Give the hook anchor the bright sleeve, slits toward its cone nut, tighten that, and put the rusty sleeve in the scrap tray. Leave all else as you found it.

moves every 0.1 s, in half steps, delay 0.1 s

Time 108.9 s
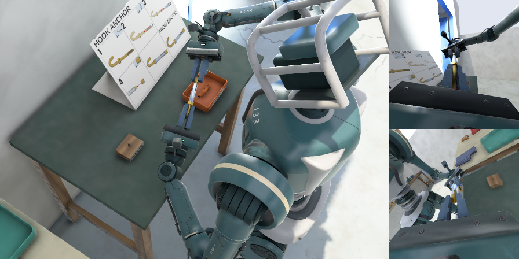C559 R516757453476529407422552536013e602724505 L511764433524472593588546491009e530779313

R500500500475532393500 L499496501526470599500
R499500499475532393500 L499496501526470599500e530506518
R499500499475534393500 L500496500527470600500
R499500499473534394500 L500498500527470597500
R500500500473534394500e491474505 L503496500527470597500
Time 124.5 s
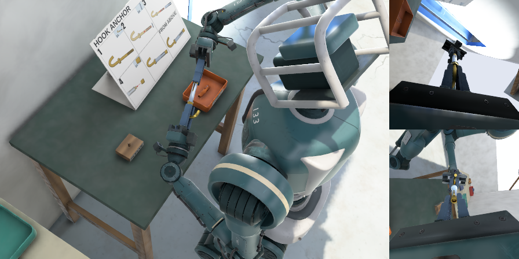C559 R515757451476529407490404473014e591701507 L512763433523472593462409482009e551781326

hold
R500500500500500500514
R500500500500500500512
hold
hold
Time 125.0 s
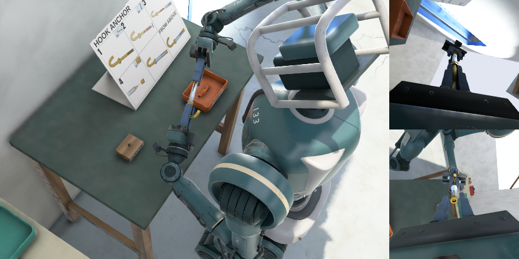C559 R515757451476529407489404473025e591701507 L512763433523472593463409482009e551781326

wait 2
R504496513501498504512
R506492524505496509500
R507488526515492522500
R506486519524484538500 L500498500500502497500
R503488506536474554500 L500498500498504486500
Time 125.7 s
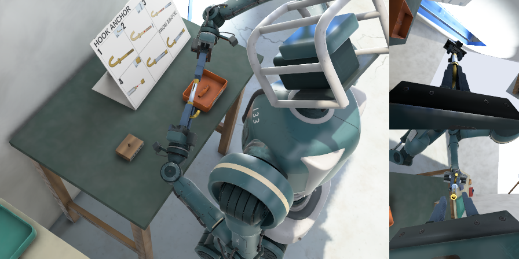C559 R516756455476533409502406465037e593700507 L512763433523472593463409482009e551781326

R499488496545466567500e520494501 L500498500494508473500
R498490491550460571500 L500498500489514459500
R498490491550454571500 L500498500485518446500
R496490493547448568500 L499500499485518440500e484504485
R498488491547444566500 L499498499484518439500
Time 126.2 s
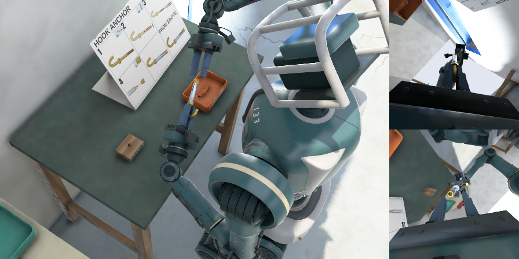C559 R516753454480556420567448446037e597697507 L512763433524472593432427496009e549781325

R498488491546440561500 L500498500484518439500
R498488491546436558500 L499498501484518439500
R499488493545432554500 L499500501484520439500
R498488491545430551500e482474495 L497498500484520439500
R499494490543426547500e475474493 L499498499486518437500
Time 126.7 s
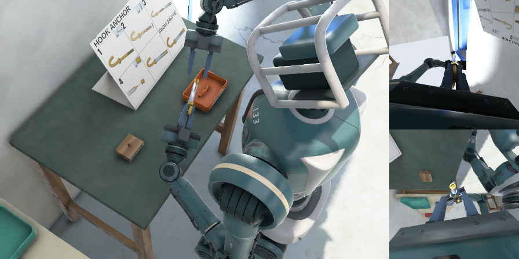C559 R515749452485579441599516497037e594691506 L511763433524472593404481519009e544781321

R498498489541422544500e468476492 L500500500486518437500
R498502486538420538500 L499500501485518440500
R496508481538418533500 L499500501485520440500
R495510480537416528500 L499500501484520439500
R495510483537412526500 L497500500484520439500
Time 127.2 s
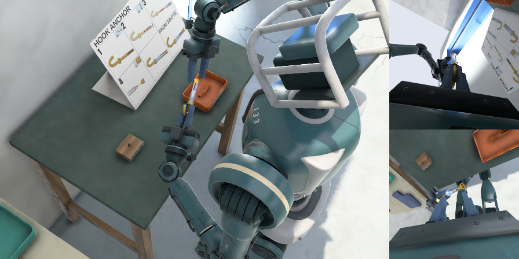C559 R515750448491592462568534565037e586687504 L511763433524472593412534533009e541781319

R496510484535412520500 L499500499484518439500
R496510481533410515500e442478475 L500500500484518439500
R496510481534408510500e440474471 L500500500484520439500
R495508483532408506500 L499502501484520439500
R496508481530406500500 L499502501484518439500
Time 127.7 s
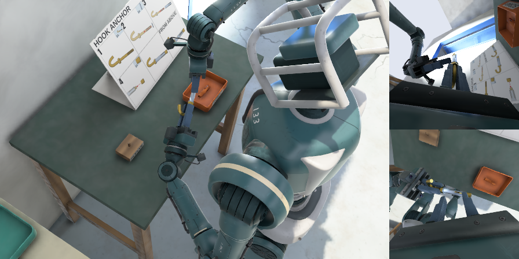C559 R513753443498600492482507598037e568681497 L511763433524472593457582536009e534780316

R496508481529408493500 L500500500484518439500e474494486
R496508481527408488500 L500500500484518439500
R495508483526408484500 L500500500485518440500
R496510484523414481500e444492454 L500502500488516451500
R496514487519424480500e451496456 L500500500492512464500
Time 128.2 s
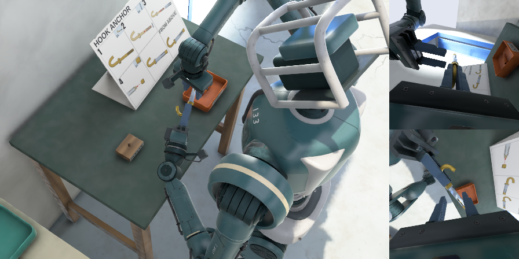C559 R512755438505598519415494552037e552679485 L510763433524472593511596526009e528778313

R498524489512446483500e462506467 L500500500496506481500
R500534494507468490500
R500536500504484496500
R501534501 L500498500500500500500
R500520500 L500498500
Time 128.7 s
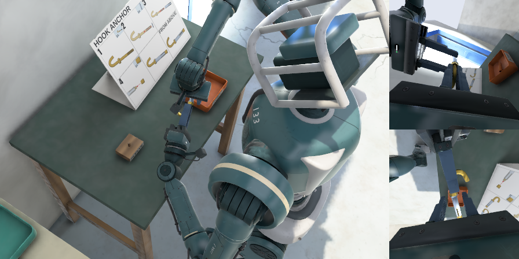C559 R512762437507596528403500525037e545681480 L510764433524472593519595524009e527778312

hold
hold
hold
R500500500499500499490
R500500500499502499462
hold
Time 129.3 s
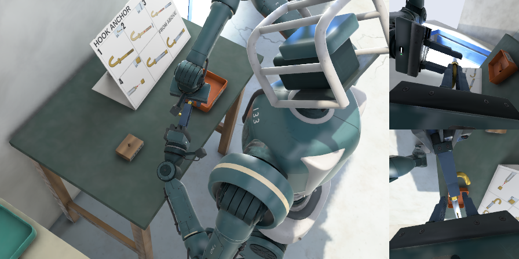C559 R512764437508596528403500525029e545683480 L510763433524472593519595524009e527778312

hold
hold
hold
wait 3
L500500500500500500515
hold
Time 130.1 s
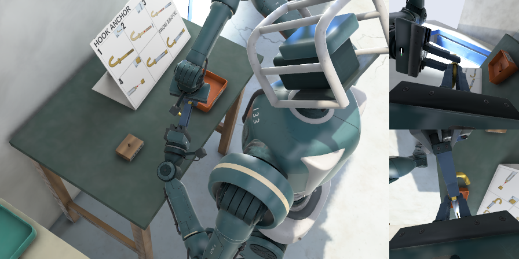C559 R512764437508596527403500526019e545683480 L511763433524472593519595524009e527778312

hold
hold
hold
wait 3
L496504484500500500516
L491510467
